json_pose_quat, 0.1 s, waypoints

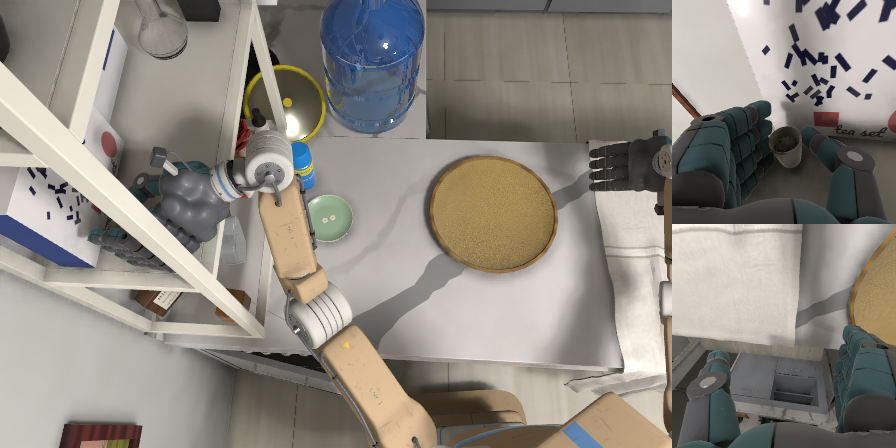R 709 -374 219, 36 -15 -92, 12 99 -12, 156, tips 0 -96 181, 43 93 184, 14 93 184, -14 93 184, -43 93 184. L 459 713 681, -24 93 -28, 96 19 -20, 40, tips 0 38 181, 43 -28 184, 14 -28 184, -14 -28 184, -43 -28 184. Camera 141 354 1463, 36 3 -93, -6 -100 -5
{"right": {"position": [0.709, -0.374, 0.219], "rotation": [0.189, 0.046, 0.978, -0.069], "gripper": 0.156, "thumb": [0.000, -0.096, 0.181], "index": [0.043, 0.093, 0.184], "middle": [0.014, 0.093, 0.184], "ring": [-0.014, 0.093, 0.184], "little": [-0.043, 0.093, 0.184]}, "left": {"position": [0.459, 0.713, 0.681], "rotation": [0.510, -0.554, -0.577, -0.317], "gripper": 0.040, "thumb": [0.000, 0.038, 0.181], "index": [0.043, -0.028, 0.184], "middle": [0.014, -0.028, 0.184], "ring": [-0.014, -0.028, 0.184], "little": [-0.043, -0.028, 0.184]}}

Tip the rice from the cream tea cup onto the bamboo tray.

{"right": {"position": [0.709, -0.375, 0.219], "rotation": [0.182, 0.046, 0.980, -0.067]}, "left": {"position": [0.466, 0.711, 0.688], "rotation": [0.508, -0.558, -0.573, -0.321], "gripper": 0.024, "thumb": [0.000, 0.035, 0.181], "index": [0.043, -0.021, 0.184], "middle": [0.014, -0.021, 0.184], "ring": [-0.014, -0.030, 0.183], "little": [-0.043, -0.021, 0.184]}}
